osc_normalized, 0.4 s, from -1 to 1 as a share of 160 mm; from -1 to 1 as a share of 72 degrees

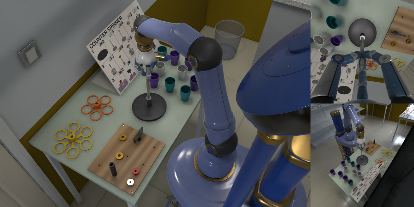R 463 -163 241, 0 -1 -100, 29 96 0, 7, tips 0 -12 146, 10 5 146, -9 7 146. Base. Camera -27 550 1156, 33 -51 -79, -86 -51 -2

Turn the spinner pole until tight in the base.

[-0.001, 0.000, -0.003, 0.002, -0.004, -0.714, 1.00, 0.000, 0.000, 0.000, -0.001, -0.006, -0.001, 0.000, 0.000, 0.000, 0.000, 0.000, 0.000]
